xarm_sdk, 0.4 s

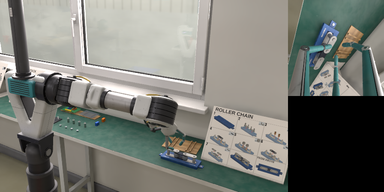R 504 -486 73, 50 -4 -87, 86 -6 50, 44, tips 0 -23 196, 27 16 199, -27 16 199. Base. Camera -846 -948 893, 84 41 -35, 44 -90 1
arm.set_servo_cartesian([504.1, -486.4, 73.4, 150.0, 0.3, 85.9])
arm.set_gripper_position(215)
arm.move_thumb(0.0, -22.8, 196.5)
arm.move_index(27.1, 15.7, 199.2)
arm.move_middle(-27.2, 15.7, 199.2)
base.move(0.0, 0.0, 0.0)

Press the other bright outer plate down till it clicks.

arm.set_servo_cartesian([505.6, -487.1, 71.8, 149.9, 0.2, 85.8])
arm.set_gripper_position(275)
arm.move_thumb(0.0, -42.3, 201.9)
arm.move_index(27.7, 15.3, 199.2)
arm.move_middle(-27.3, 15.7, 199.1)
base.move(0.1, 0.0, 0.0)
